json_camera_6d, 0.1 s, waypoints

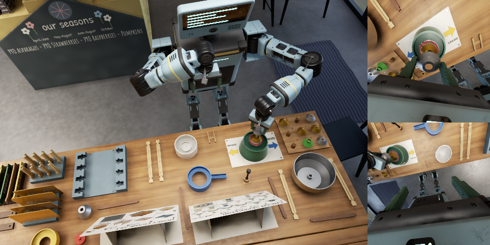R 101 -160 1276, 9 56 83, -98 17 -1, 110. L 391 38 1464, 8 56 83, -81 -44 38, 57. Base. Camera 1469, -8 -56 -83
{"right": {"position": [0.101, -0.160, 1.276], "rotation": [0.151, 0.812, -0.563, -0.985, 0.174, -0.014], "gripper": 0.110}, "left": {"position": [0.391, 0.038, 1.464], "rotation": [-0.580, 0.702, -0.413, -0.810, -0.444, 0.382], "gripper": 0.057}, "base": [0.000, 0.000, 0.000]}

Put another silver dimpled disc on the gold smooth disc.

{"right": {"position": [0.101, -0.160, 1.276], "rotation": [0.151, 0.812, -0.563, -0.985, 0.173, -0.016], "gripper": 0.110}, "left": {"position": [0.393, 0.052, 1.486], "rotation": [-0.581, 0.702, -0.412, -0.810, -0.448, 0.379], "gripper": 0.054}, "base": [0.000, 0.000, 0.000]}
